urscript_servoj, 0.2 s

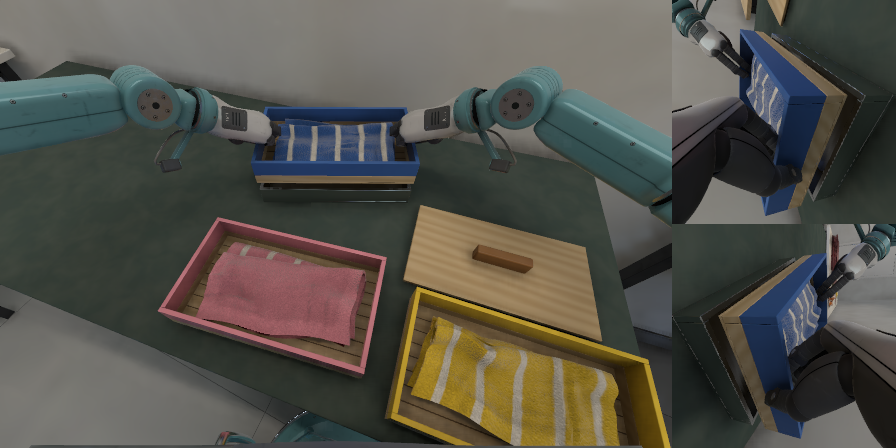R joints 78 43 -66 91 78 -44 -62, 654 -148 96, 64 0 -77, 0 100 1, 1, tips 16 38 124, 21 55 125, 5 55 125. L joints 103 44 -104 91 96 -25 -62, 654 150 95, 64 0 -77, 0 100 0, 1, tips 14 -38 124, 18 -54 125, 4 -54 126. Torso joints 205. Base. Head 0 55. Camera 185 0 467, 57 0 -82, 0 -100 0
servoj([1.3555, 0.7439, -1.1500, 1.5947, 1.3694, -0.7738, -1.0899]) # right
rq_move(252) # right
set_thumb([0.016, 0.038, 0.124]) # right
set_index([0.021, 0.055, 0.125]) # right
set_middle([0.005, 0.055, 0.125]) # right
servoj([1.8055, 0.7765, -1.8108, 1.5919, 1.6815, -0.4330, -1.0782]) # left
rq_move(252) # left
set_thumb([0.014, -0.038, 0.124]) # left
set_index([0.018, -0.054, 0.125]) # left
set_middle([0.004, -0.054, 0.126]) # left
set_torso([0.205])
set_base([0.000, 0.000, 0.0000])
set_head([0.0009, 0.9584])

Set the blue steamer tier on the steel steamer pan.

servoj([1.3437, 0.7415, -1.1520, 1.5895, 1.3636, -0.7627, -1.0944]) # right
rq_move(255) # right
set_thumb([0.018, 0.061, 0.114]) # right
set_index([0.020, 0.044, 0.121]) # right
set_middle([0.005, 0.042, 0.119]) # right
servoj([1.7923, 0.7739, -1.8127, 1.5872, 1.6719, -0.4213, -1.0771]) # left
rq_move(255) # left
set_thumb([0.015, -0.063, 0.113]) # left
set_index([0.020, -0.039, 0.118]) # left
set_middle([0.005, -0.043, 0.120]) # left
